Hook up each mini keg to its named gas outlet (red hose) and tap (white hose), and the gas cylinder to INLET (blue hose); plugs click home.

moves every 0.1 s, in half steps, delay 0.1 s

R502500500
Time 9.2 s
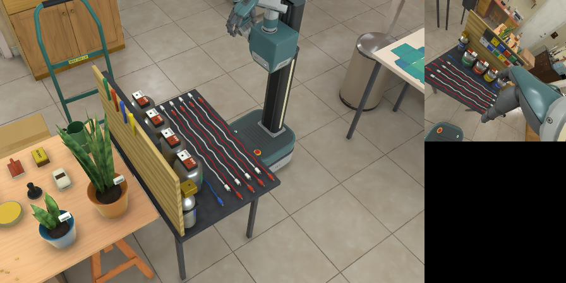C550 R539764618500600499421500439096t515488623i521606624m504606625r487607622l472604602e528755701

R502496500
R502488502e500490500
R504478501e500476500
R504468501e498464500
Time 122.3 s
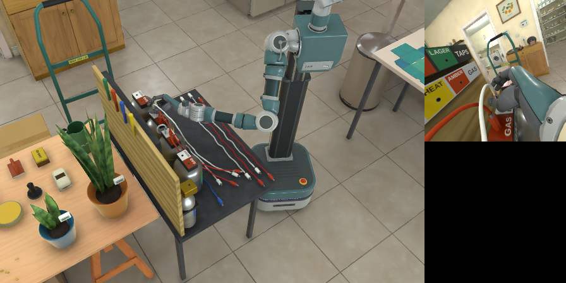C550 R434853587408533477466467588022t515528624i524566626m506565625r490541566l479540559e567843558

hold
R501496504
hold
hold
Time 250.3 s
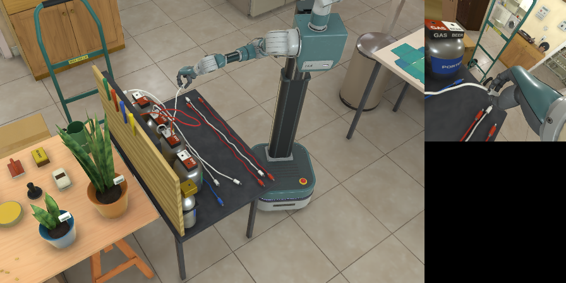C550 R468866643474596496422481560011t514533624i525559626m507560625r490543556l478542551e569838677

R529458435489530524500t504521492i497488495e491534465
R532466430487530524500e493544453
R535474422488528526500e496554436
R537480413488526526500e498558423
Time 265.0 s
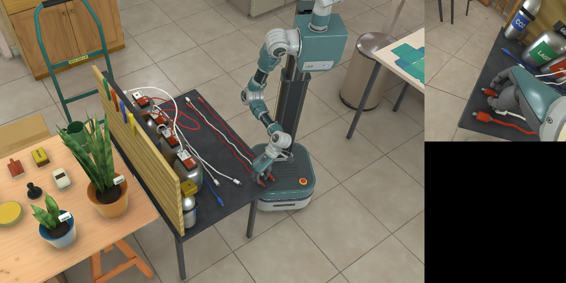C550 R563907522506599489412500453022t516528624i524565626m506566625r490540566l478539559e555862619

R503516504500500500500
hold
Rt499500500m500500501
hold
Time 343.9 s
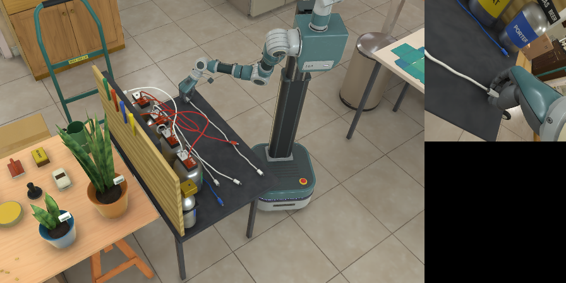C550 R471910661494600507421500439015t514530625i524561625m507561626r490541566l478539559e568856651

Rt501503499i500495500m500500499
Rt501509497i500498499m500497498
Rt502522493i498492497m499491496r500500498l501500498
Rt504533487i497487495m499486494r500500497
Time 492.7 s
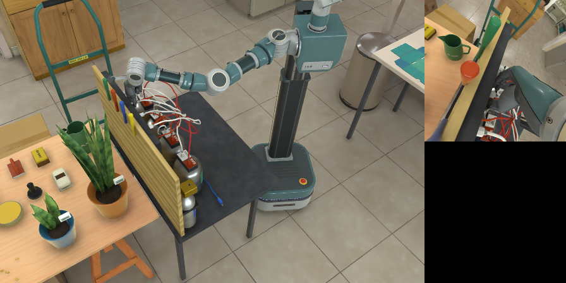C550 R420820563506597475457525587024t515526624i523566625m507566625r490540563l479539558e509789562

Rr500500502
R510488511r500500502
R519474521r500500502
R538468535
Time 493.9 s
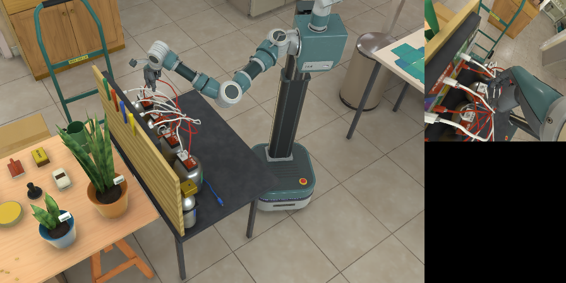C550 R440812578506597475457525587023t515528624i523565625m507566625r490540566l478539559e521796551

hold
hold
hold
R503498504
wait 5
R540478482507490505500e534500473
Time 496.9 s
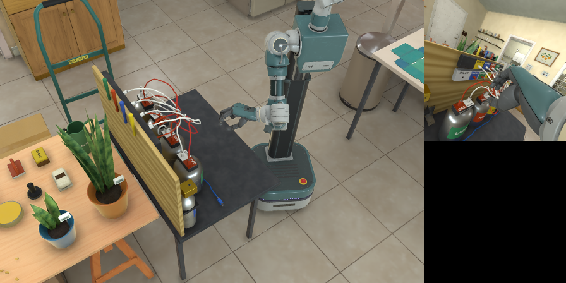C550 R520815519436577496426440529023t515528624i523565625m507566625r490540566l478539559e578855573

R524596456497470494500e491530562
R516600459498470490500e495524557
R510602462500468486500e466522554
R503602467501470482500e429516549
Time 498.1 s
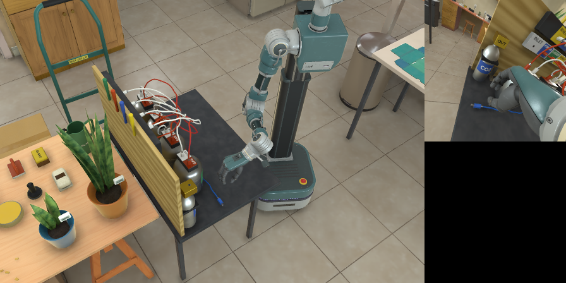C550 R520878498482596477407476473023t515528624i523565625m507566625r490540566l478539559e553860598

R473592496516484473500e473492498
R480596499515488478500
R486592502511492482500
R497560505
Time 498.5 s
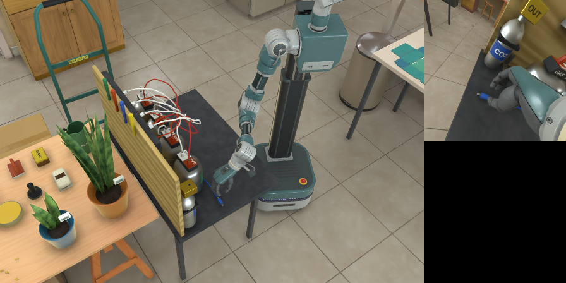C550 R515898498502599488408497461023t515528624i523565625m507566625r490540566l478539559e549859597

R500520502
R502500502500500500500
hold
hold
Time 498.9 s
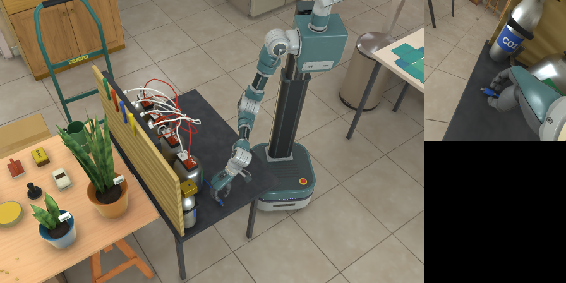C550 R515904498505599489408500460023t515528624i523565625m507566625r490540566l478539559e549859596

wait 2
R500498500
hold
R500498500
hold
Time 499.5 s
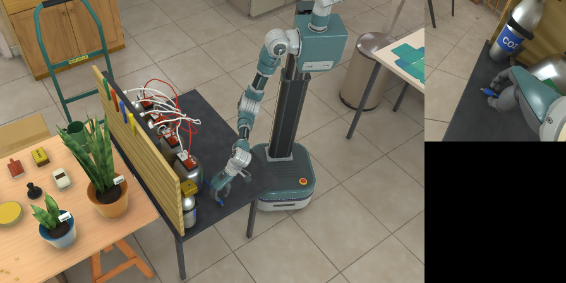C550 R515904498505599489408500460023t515528624i523565625m507566625r490540566l478539559e549859596

hold
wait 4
R496510499
R491522495498498500500
R493530497
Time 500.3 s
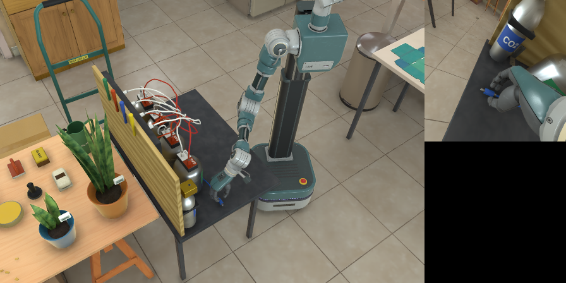C550 R514906497505599489408500460023t515528624i523565625m507566625r490540566l478539559e549858595

R498530500
R503518504
hold
Rm499500501
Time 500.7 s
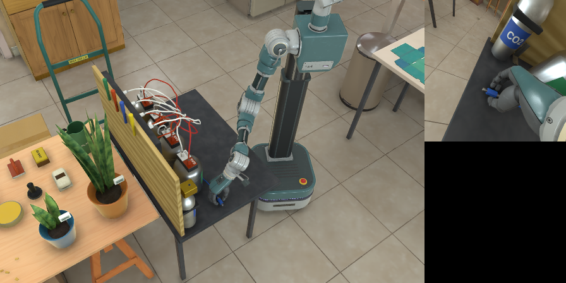C550 R513910497504599488409499459022t515528624i523565625m507565625r490540566l478539559e549859595

hold
R503504504t500502500i500497500m500498500
R503508506t500505500i500495500m500495500
R503512506i500495500
Rt500504500i500495500m500496501
Rt499500500i500495500m500501501
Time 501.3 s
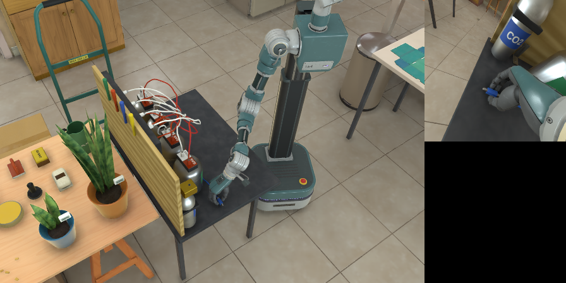C550 R513910497504599488409499459015t515531625i523561626m506562625r490540566l478539559e549859595

Rt500506498i500497499m500498499
Rt502519494i499492497m499493497r500500498l501500498
Rt503530487i498487494m499487494r500500497
Rt504533485i497485493m499486494l501500497
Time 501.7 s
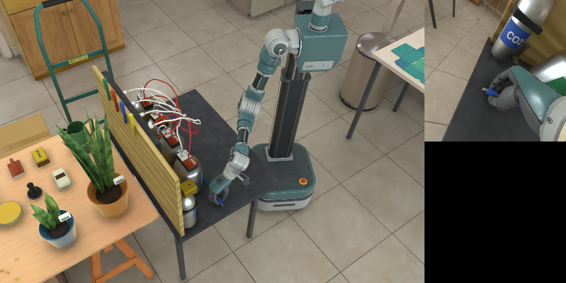C550 R513910497504599488409499459012t515533624i524559625m506561624r490540565l479539558e550859595

Rt504532486i497484493r500500497
Rt504531486r500500497l501500498
Rr500500497l500500498
hold
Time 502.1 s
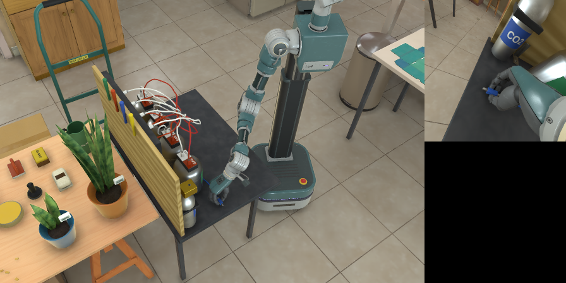C550 R513910497504599488409499459011t515534624i524559625m506560624r490540561l479539555e550859595

Rt504529487i496485494m500487495r500501497l500500498
R503502504t503526489i497486495m500489496l500501498
R502492502t503524490i497487495r500501497l500501498
R502482500t502523491m499490496l500501498
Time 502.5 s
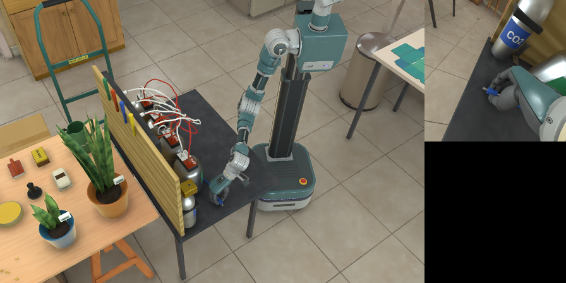C550 R513910497504599489409499459011t515534624i524559625m507561624r490541558l479540553e550859595

R502476500t502522492i497488495r500501498
R502482502t502518494i498489496m499492497l500501499
Rt502514496i499492497m500494498r500501499
Rr500502499
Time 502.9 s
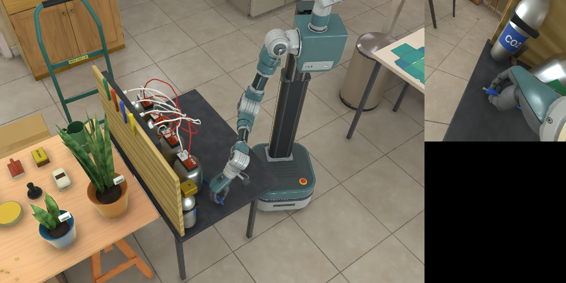C550 R513907496504599489409499459011t515533624i523559625m506561624r490542556l478541551e549859595

hold
R505492505498500500500
R527468516490500503500
R553444528483502509500
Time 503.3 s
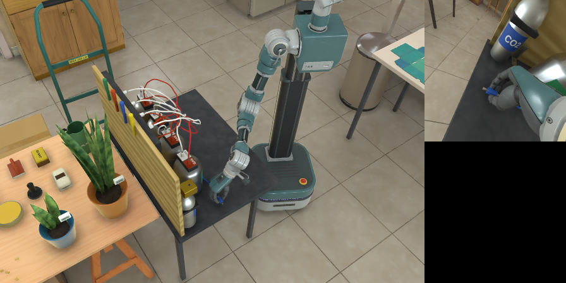C550 R514906497504599488409499459012t515533624i523559625m507561625r490543556l478542551e549859596

R564436533476504512500e530520564
R561442531470508515500t502517494i498491497m499492497e532516564
R555446528466512515500t502519493i498490496m499491496e521510559
R553444526466514517500t502520493i498489496e516506552
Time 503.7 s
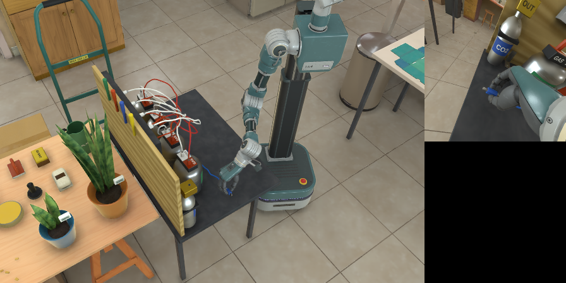C550 R526893503494595469408483465012t515533624i523559625m506561625r490543556l478542551e556863611

R546436525468516519500e504502542
R544432526470516519500e505500530
R542426526470518519500e495498517
R543422528473520520500e501500508
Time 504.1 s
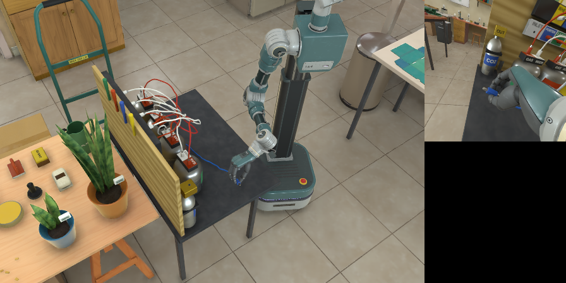C550 R534879507478584451408465482011t515533624i523559625m506560625r490543556l478542551e557863618

R541414528475522522500e495498493
R539408530477524522500e507502481
R529400530481526521500e526506474
R523394531485528519500e550510468
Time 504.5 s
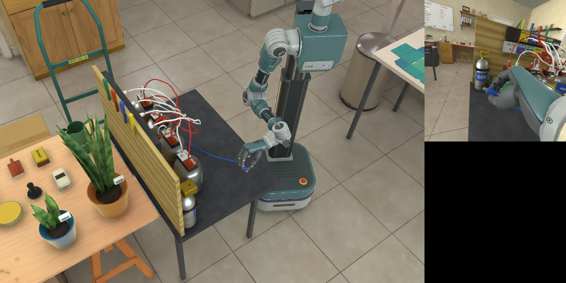C550 R541860513457569442414450504011t515533624i523559625m506560625r490543556l478542551e559864615

R513390530490530516500e548506456
R507390531494530513500e538502446
R495390531497532509500e530498433
R485392533499532504500e527492423
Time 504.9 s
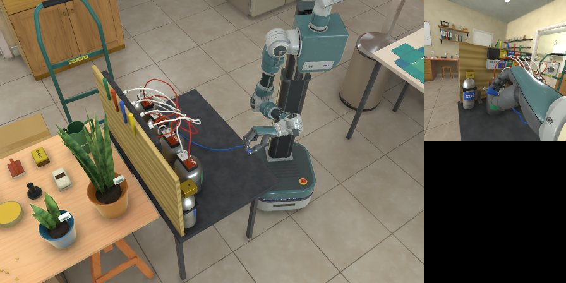C550 R543840519441561447421443523011t515533624i523559625m506560625r490543556l478542551e567864608

R471394533502534498500e521486412
R456400531503534491500
R440410529504534485500
R430422529505532481500
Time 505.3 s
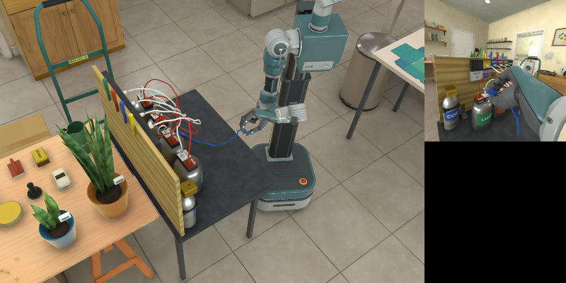C550 R535816527431564466428445542011t515533624i523559625m506560625r490543556l478542551e572860585

R423436524505530477500e503454402
R418448521502528473500e508450406
R413466515500526472500e495446416
R411478512497524470500e494442422
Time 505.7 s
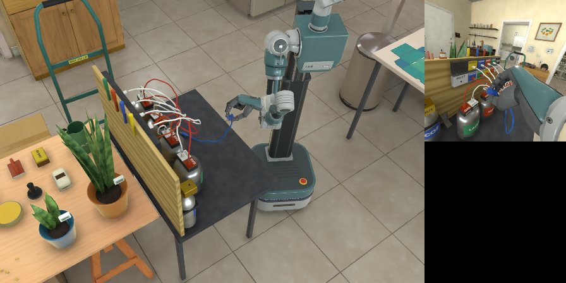C550 R519805532439577481429457556011t515533624i523559625m506560625r490543556l478542551e573849565

R408490506493522469500e493440426
R409500502491520467500
R409508500491518469500
R407514500489518469500e464436449
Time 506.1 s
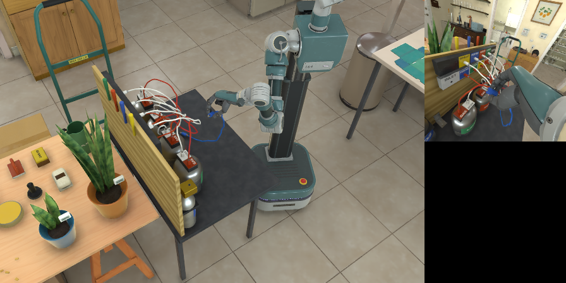C550 R500804532457589486431477569011t515533624i523559625m506560625r490543556l478542551e568837551

R410522495485518468500e472432452
R415532489483516468500e466436461
R421544484481516470500e457444472
R422554480482516472500e469438468
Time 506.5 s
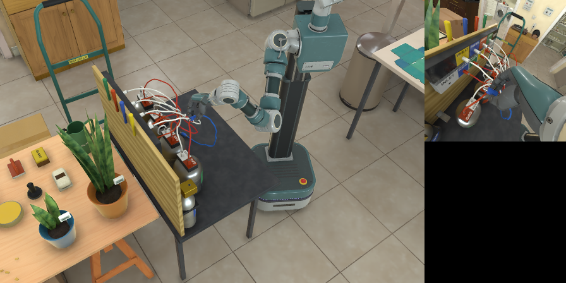C550 R482811530477595481437500578011t515533624i523559625m506560625r490543556l478542551e561823543

R429564470482518476500e479436469
R440566465485518482500e482438474
R466544475491512491500e488460486
R489516492
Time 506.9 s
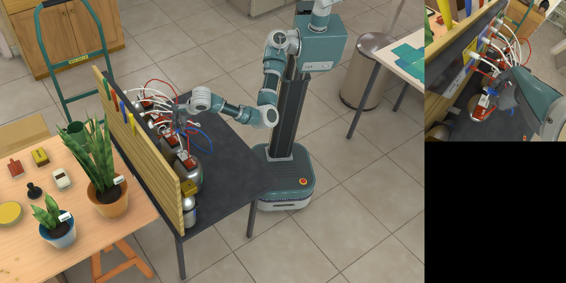C550 R469824523491596472449519584011t515533624i523559625m506560625r490543556l478542551e558811537

Rt500516495i499491497m499492497
Rt500513496i500493498m499494498
hold
Rm500493497
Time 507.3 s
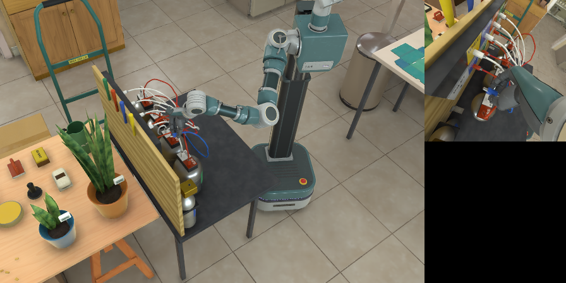C550 R468825523490595472449520584012t515533624i524559625m506561625r490543556l478542551e558812537

hold
hold
hold
hold
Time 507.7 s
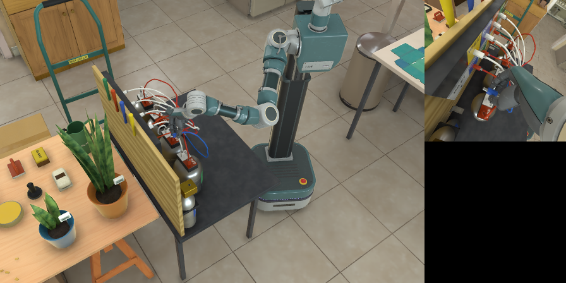C550 R468825523490595472449519584012t515533624i524559625m506561625r490543556l478542551e558812537

hold
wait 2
R500514498
R499528496498502502500
R499536494
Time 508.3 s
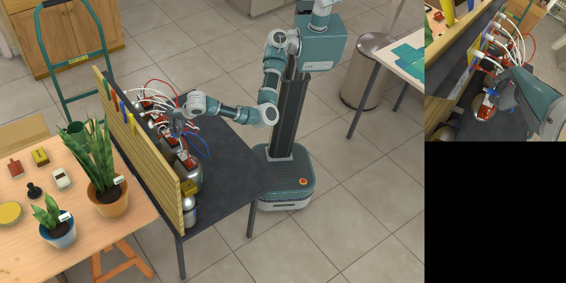C550 R468826523490595472449520584012t515533624i524559625m506561625r490543556l478542551e558812538

R499534494498500502500
R499534494498500502500
R499532496
R500520498498500502500
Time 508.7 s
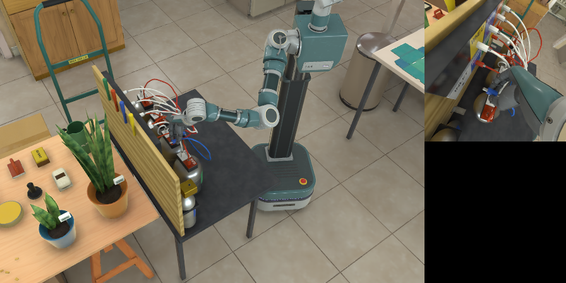C550 R467834521488595471450519584012t515533624i524559625m506561625r490543556l478542551e560817539

Rt502513496
hold
hold
hold
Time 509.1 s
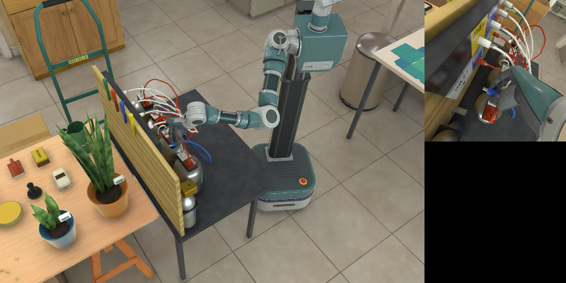C550 R467836520487595470449519584012t515533624i524559625m506561625r490543556l478542551e560817540

Ri498492497
hold
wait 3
R484508490505500491500
R466518479511502482500
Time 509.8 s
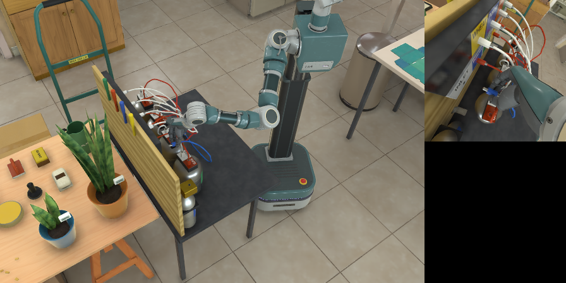C550 R466837520489595471450519584012t515533624i524559625m506561625r490543556l478542551e558816540

R458522476513502482500
R462518479510500484500t502516495i498491497m500492496
R473510484505500491500t502518494i498490497m500491496
R480502489501500496500t502516495i499491497m500493497
